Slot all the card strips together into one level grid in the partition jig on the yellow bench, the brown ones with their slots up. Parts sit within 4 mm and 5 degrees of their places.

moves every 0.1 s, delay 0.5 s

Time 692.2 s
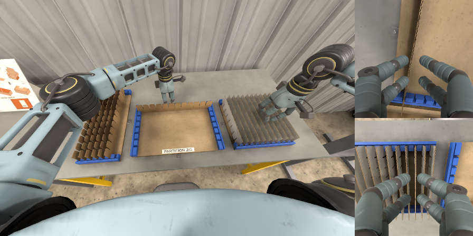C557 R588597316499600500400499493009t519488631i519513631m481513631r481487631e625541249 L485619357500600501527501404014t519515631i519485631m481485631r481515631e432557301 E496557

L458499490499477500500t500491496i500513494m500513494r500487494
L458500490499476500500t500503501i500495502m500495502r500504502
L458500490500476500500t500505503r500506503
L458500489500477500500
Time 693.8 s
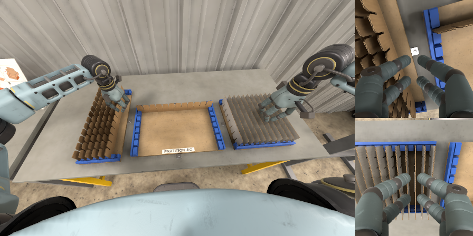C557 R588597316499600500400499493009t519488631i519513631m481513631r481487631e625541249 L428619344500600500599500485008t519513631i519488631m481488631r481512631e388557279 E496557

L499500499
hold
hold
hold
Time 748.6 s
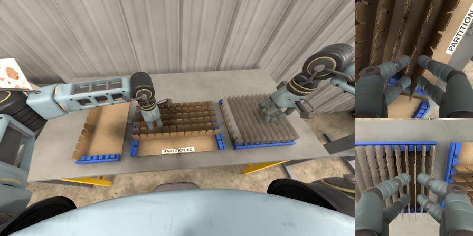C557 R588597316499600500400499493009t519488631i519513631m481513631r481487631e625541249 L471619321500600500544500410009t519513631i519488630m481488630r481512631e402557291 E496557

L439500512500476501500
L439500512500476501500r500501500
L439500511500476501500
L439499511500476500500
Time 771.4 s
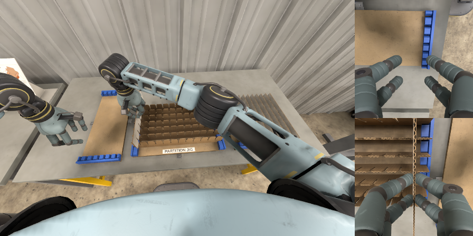C557 R454610329500600500400500493000t519494631i519508631m481507630r481493630e525562299 L406603299500600500508500400034t519525631i519475631m481475631r481525631e372548231 E496557

R501528497
R501524497
R502518498
R502513498
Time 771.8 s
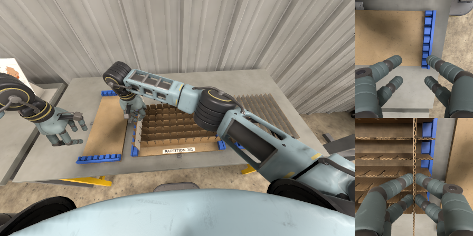C557 R454618329500600500400500492000t519494631i519508631m481507630r481493630e525566298 L406603299500600500508500400034t519525631i519475631m481475631r481525631e372548231 E496557

R502508498
hold
hold
hold
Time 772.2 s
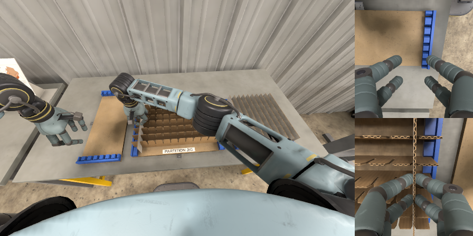C557 R454628329500600500400500492000t519494631i519508631m481507630r481493630e524569297 L406603299500600500508500400034t519525631i519475631m481475631r481525631e372548231 E496557

R501502499
hold
hold
hold
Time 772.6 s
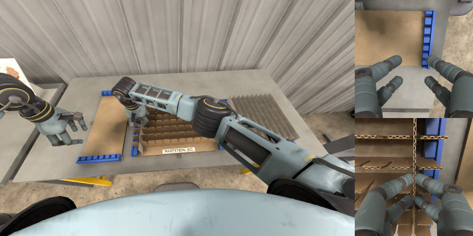C557 R454631329500600500400500492000t519494631i519508631m481507630r481493630e523570296 L406603299500600500508500400034t519525631i519475631m481475631r481525631e372548231 E496557

hold
hold
Rt500508496i500485493m500487494r500513494
R501501499t500503499i500495498m500495498r500504498
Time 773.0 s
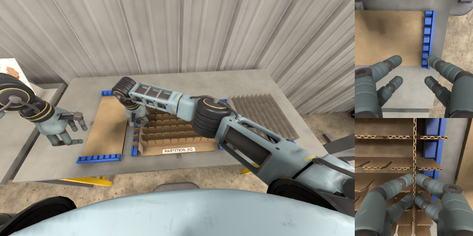C557 R454631330500600500400500492000t519494631i519507631m481507630r481493630e523570296 L406603299500600500508500400034t519525631i519475631m481475631r481525631e372548231 E496557

Rt500499500i500501500m500501500r500499500
Rt500497500i500503500m500503500r500497500
Rt500495500i500505500m500505500r500495500
Rt500492500i500508500m500508500r500492500
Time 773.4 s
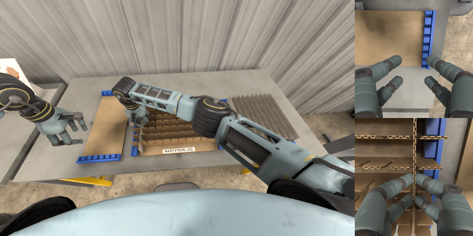C557 R454631330500600500400500492000t519494631i519507631m481507630r481493630e523570296 L406603299500600500508500400034t519525631i519475631m481475631r481525631e372548231 E496557

Ri500506500m500506500r500494500
R502497498i500503500
R502493498
R502488499
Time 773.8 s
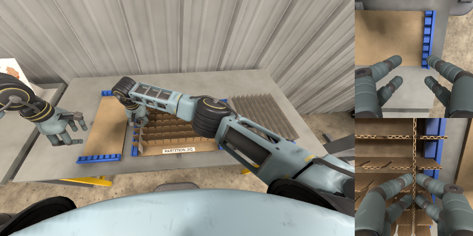C557 R454631330500600500400500492001t519492631i519509631m481509631r481491631e523570296 L406603299500600500508500400034t519525631i519475631m481475631r481525631e372548231 E496557

R504480499
R508473499
R520473500
R533477502
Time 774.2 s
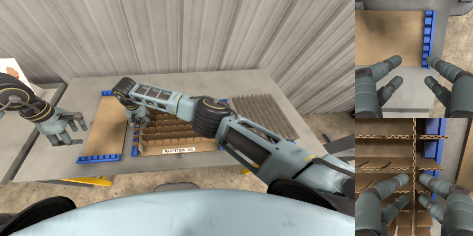C557 R454631329500600500400500492015t519485631i519516631m481515631r481485631e523570296 L406603299500600500508500400034t519525631i519475631m481475631r481525631e372548231 E496557

R548487503
R559494504t500503500i500497500m500497500r500503500e556514514
R565499504t500503499i500495499m500496499r500504499
R568500504t500503500i500497500m500497500r500503500
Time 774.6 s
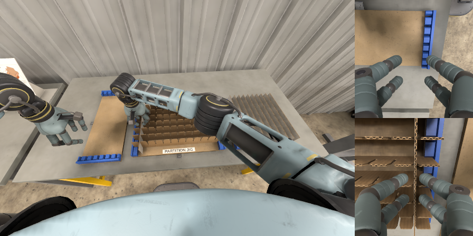C557 R455625329500600500400500492015t519484631i519516631m481516631r481484631e526569298 L406603299500600500508500400034t519525631i519475631m481475631r481525631e372548231 E496557

R568500503t500504499i500494498m500495498r500505498
R569500503t500499501i500501501m500501501r500499501
R569500504t500504499i500493498m500494498r500506498
R569500505t500499501i500502501m500502501r500497501
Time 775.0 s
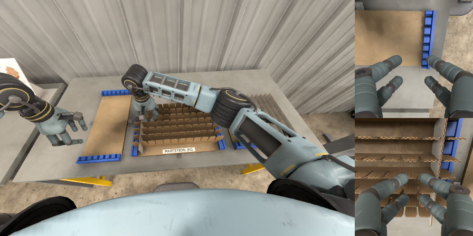C557 R469619330499600500400499492014t519485631i519515631m481515631r481485631e541571304 L406603299500600500508500400034t519525631i519475631m481475631r481525631e372548231 E496557

R568501504m500501501r500499501
R568501504
R568500504500501499500
R568500504
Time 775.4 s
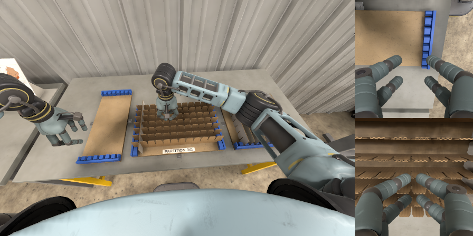C557 R492619332499600500400499492006t519488630i519510630m481511630r481489630e563575304 L406603299500600500508500400034t519525631i519475631m481475631r481525631e372548231 E496557

R569500505
R568500505
R568500504
R567500504
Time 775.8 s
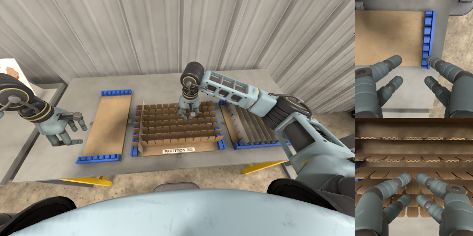C557 R515619333499600500400499492007t519488631i519511631m481512631r481488631e583574299 L406603299500600500508500400034t519525631i519475631m481475631r481525631e371548231 E496557

R567500504
R566501504
R562504504
R555509503
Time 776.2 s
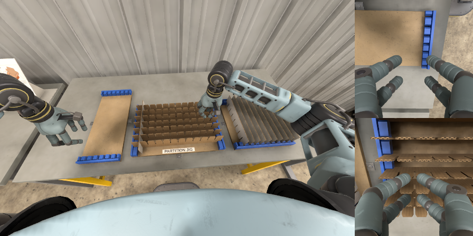C557 R538619335500600501400500493008t519488631i519512631m481512631r481488631e600572290 L406603299500600500508500400034t519525631i519475631m481475631r481525631e371548231 E496557

R543511503500501500500
R530510502
R516506500
hold
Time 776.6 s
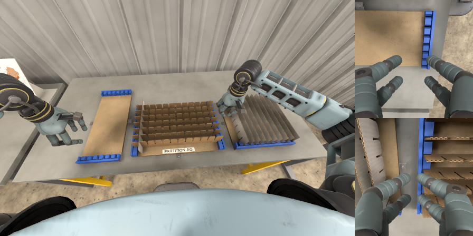C557 R561619337500600500400500493008t519488631i519512631m481512631r481488631e612567279 L406603299500600500508500400034t519525631i519475631m481475631r481525631e371548231 E496557

hold
R500500499
hold
R500501499
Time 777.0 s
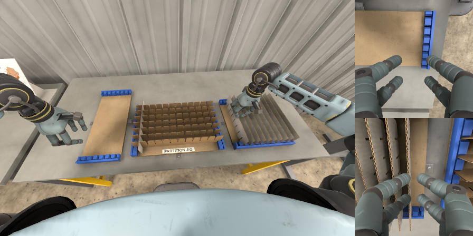C557 R577623338499600500400499493008t519488631i519512631m481512631r481488631e617564272 L406603299500600500508500400034t519525631i519475631m481475631r481525631e371548231 E496557

R500507499
R499514499
R499517500
R500516500t500505500i500496500m500495500r500505500
R501510499
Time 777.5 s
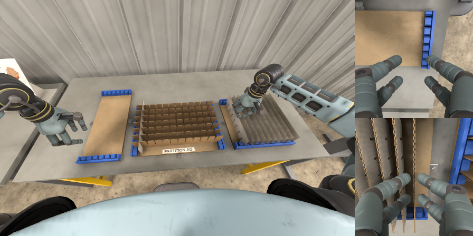C557 R579624338500600500400500493008t519488631i519512631m481512631r481488631e617564271 L406603299500600500508500400034t519525631i519475631m481475631r481525631e371548231 E496557

R501506499t500506500i500496500m500495500r500505500
Rt500505500i500496500m500495500r500505500
Rt500502499i500499499m500498499r500501499
Rt500506497i500492496m500491496r500508496
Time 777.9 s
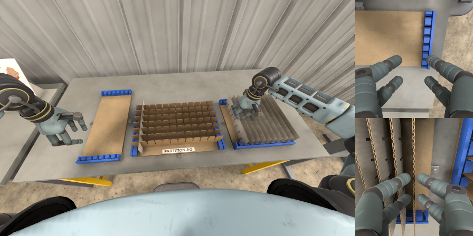C557 R579627338500600500400500493008t519488631i519512631m481512631r481488631e617565272 L406603299500600500508500400034t519525631i519475631m481475631r481525631e371548231 E496557

Rt500510494i500485492m500484491r500514492
Rt500513493i500481490m500480489r500518490
R500499499t500512494i500482491m500481490r500517491
R500493499
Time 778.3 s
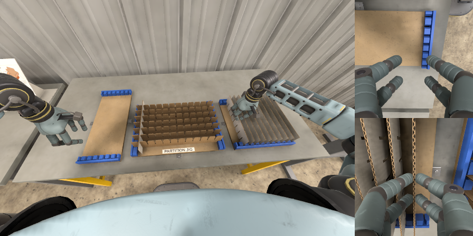C557 R579630338500600500400500493000t519493632i519509631m481509631r481492631e617566272 L406603299500600500508500400034t519525631i519475631m481475631r481525631e371548231 E496557

R500484499
R498471499
R493461498500500500500
R480456498
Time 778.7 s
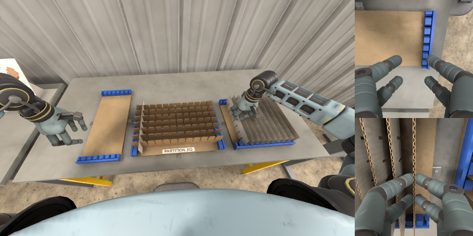C557 R579630338500600500400500493000t519494630i519508630m481507631r481494630e617566272 L406603299500600500508500400034t519525631i519475631m481475631r481525631e371548231 E496557

R466458496
R451468496
R442480495
R436490494
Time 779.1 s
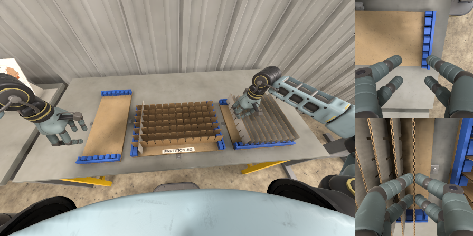C557 R579624338500600500400500493000t519494630i519508630m481507631r481493630e617565272 L406603299500600500508500400034t519525631i519475631m481475631r481525631e371548231 E496557

R433496494e468511534
R432499493e463509535
R433499493
R433499493
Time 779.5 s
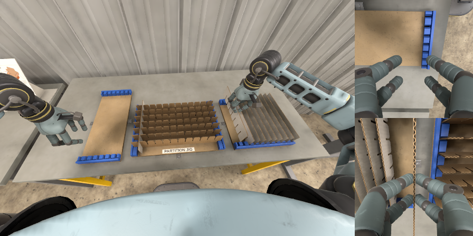C557 R566611337500600500400500493000t519494630i519508630m481507631r481493630e615563276 L406603299500600500508500400034t519525631i519475631m481475631r481525631e371548231 E496557

R433499494
R433500494
R433500494
R433500493
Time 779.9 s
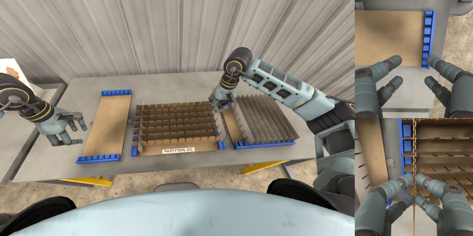C557 R543609336500600500400500493000t519494630i519508630m481507631r481493630e604567288 L406602299500600500508500400034t519525631i519475631m481475631r481525631e371548231 E496557

R433499493
R433499493
R434499493
R434500494
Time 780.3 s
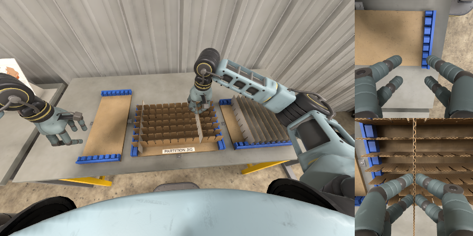C557 R520609334500600500400500493000t519494630i519508630m481507631r481493630e588570299 L406603299500600500508500400034t519525631i519475631m481475631r481525631e371548231 E496557

R435500494
R439500494
R445500495
R458501496
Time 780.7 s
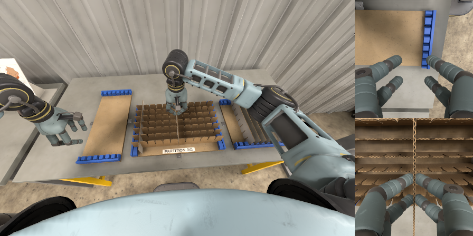C557 R496609332501600499400501493000t519494630i519508630m481507631r481493630e568570305 L406603299500600500508500400034t519525631i519475631m481475631r481525631e371548231 E496557

R471502497
R486502499
R495501499
hold
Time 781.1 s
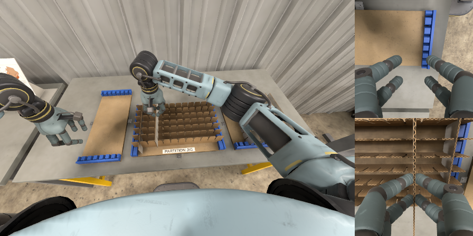C557 R474609331501600499400501493000t519494630i519508630m481507631r481493630e547567306 L406603299500600500508500400034t519525631i519475631m481475631r481525631e372548231 E496557

R501500499
hold
R501501499
R501507499500499500500
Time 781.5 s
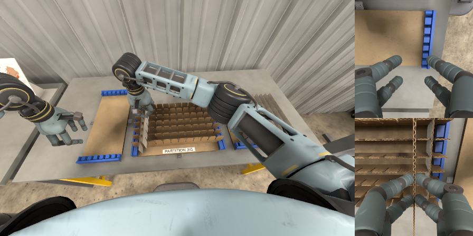C557 R464610330500600500400500493000t519494630i519508630m481507631r481493630e535565304 L406603299500600500508500400034t519525631i519475631m481475631r481525631e372548231 E496557

R501516499
R501525498
R501530499
R501531499
R501531499
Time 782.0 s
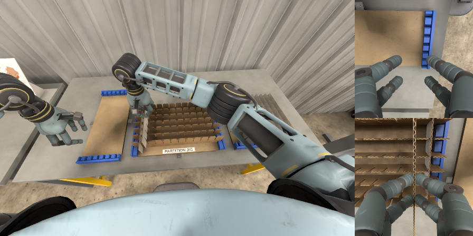C557 R463610330500600500400500493000t519494630i519508630m481507631r481493630e535565303 L406603299500600500508500400034t519525631i519475631m481475631r481525631e372548231 E496557

R502528499
R501523499
R501519496
R501514497
